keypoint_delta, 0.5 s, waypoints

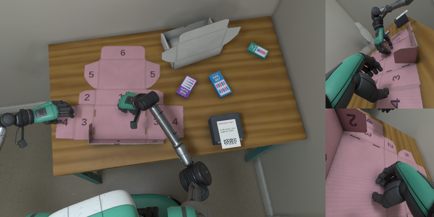R -146 1292 413, 6 100 -3, -92 6 39, 23, tips 15 28 124, 20 65 126, 4 66 125, -12 66 122, -28 69 109. L -400 1225 363, 36 92 14, -86 39 -33, 45, tips 15 -17 124, 21 -77 125, 4 -77 125, -12 -77 122, -27 -79 109. Base. Camera 2111, 0 95 31, 100 0 0

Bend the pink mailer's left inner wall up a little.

R500524498514496491504501495t500500500i503510502m500500500r500500500l500500500 L437523530518498507520482508t500500500i500500500m500500500r500500500 B500500500
